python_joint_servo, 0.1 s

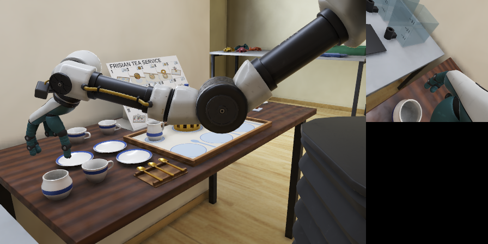R joints 50 3 59 -7 -70 15, 686 -286 121, 0 0 -100, 96 -28 0, 78, tips 15 0 125, 24 93 126, 6 93 126, -10 40 66, -21 39 60. Torso joints 330. Base. Camera 334 377 396, 4 -95 -30, -100 -4 -2
arm.servo_j([0.865, 0.053, 1.028, -0.125, -1.218, 0.257])
arm.gripper.move(0.078)
arm.move_thumb(0.015, 0.000, 0.125)
arm.move_index(0.024, 0.093, 0.126)
arm.move_middle(0.006, 0.093, 0.126)
arm.move_ring(-0.010, 0.040, 0.066)
arm.move_little(-0.021, 0.039, 0.060)
torso.move(0.330)
base.move(0.000, 0.000, 0.000)

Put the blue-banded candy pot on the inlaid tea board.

arm.servo_j([0.865, 0.055, 1.028, -0.119, -1.219, 0.250])
